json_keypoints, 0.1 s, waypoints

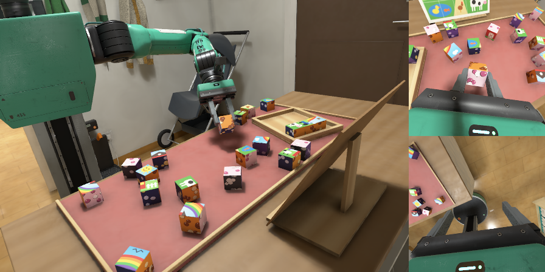R 514 -199 330, 0 0 -100, 0 -100 0, 110. L 416 448 94, 70 -19 -69, -26 -96 -1, 39. Base. Camera 1077 73 385, -83 38 -41, 46 88 -11
{"right": {"points": [514.8, -199.0, 450.2, 514.6, -134.1, 330.1, 514.4, -264.1, 330.3]}, "left": {"points": [331.5, 470.3, 176.3, 407.9, 419.5, 93.5, 423.4, 476.6, 93.9]}, "base": [0.0, 0.0, 0.000]}

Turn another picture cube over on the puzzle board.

{"right": {"points": [514.0, -198.5, 450.7, 513.9, -133.6, 330.6, 513.8, -263.6, 330.8]}, "left": {"points": [336.3, 468.5, 148.2, 407.6, 419.2, 60.3, 423.0, 475.3, 60.6]}, "base": [-0.1, 0.0, 0.000]}
